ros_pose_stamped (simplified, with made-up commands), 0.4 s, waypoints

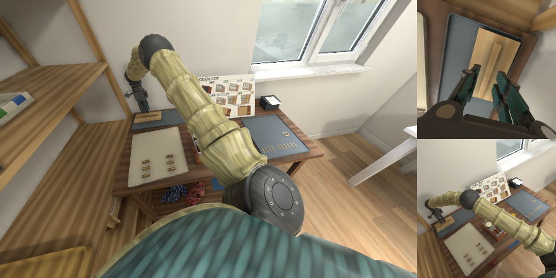R 953 -517 86, 0 0 -100, 74 -68 0, 36. Head -56 46. Camera 95 -67 652, 39 -58 -72, -83 -56 0
pose: {position: {x: 0.9528, y: -0.5169, z: 0.0862}, orientation: {x: -0.915, y: -0.403, z: -0.001, w: 0.000}}
gripper: {position: 0.0358}
head: {pan: -0.974, tilt: 0.798}

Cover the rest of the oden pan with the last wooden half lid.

pose: {position: {x: 0.9564, y: -0.5201, z: 0.0374}, orientation: {x: -0.921, y: -0.390, z: -0.001, w: 0.001}}
head: {pan: -0.972, tilt: 0.798}
